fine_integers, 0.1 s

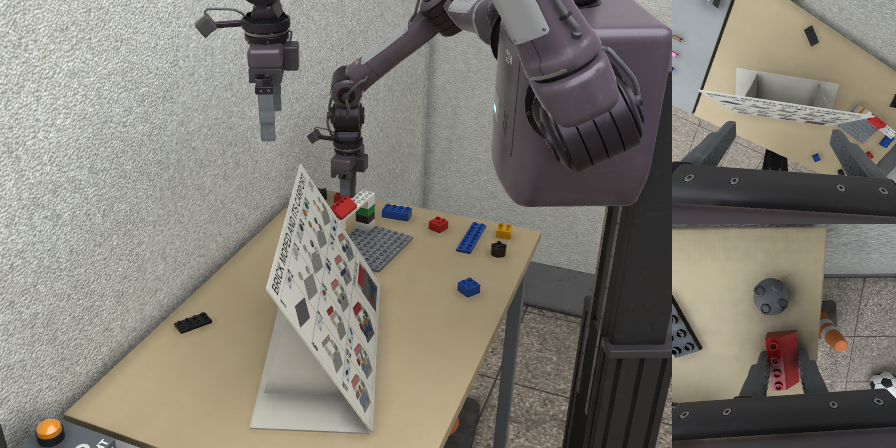R 368 -590 13, 0 1 -100, -33 -94 0, 31. L 483 -11 446, 0 0 -100, 0 -100 0, 110. Base. Camera 367 1148 902, 2 -87 -48, -100 -1 -1
36847,-58954,1267,-30926,5250,49,3095,48331,-1142,44551,-31392,13,31,11000,0,0,0

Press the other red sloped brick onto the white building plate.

36854,-58959,1362,-30927,5252,53,57,48370,-1151,44528,-31398,14,26,11000,-11,9,2
